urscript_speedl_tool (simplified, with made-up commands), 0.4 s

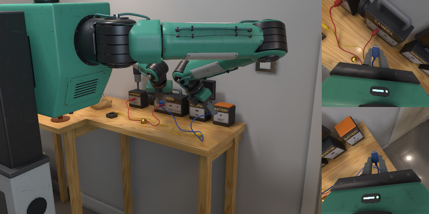R 186 423 1277, 51 81 29, 48 1 -88, 20. L -8 436 1484, 6 79 60, 99 0 -11, 20. Base. Camera 1396, -1 30 95, 100 2 0

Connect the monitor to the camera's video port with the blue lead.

right: speedl(in_tool([-0.061, -0.203, 0.024, 0.34, 0.00, -0.49]), a=5)
right: rq_move(255)
left: speedl(in_tool([-0.014, -0.029, 0.042, -0.40, -0.01, 0.54]), a=5)
left: rq_move(255)
set_base([0.000, 0.000, 0.000])
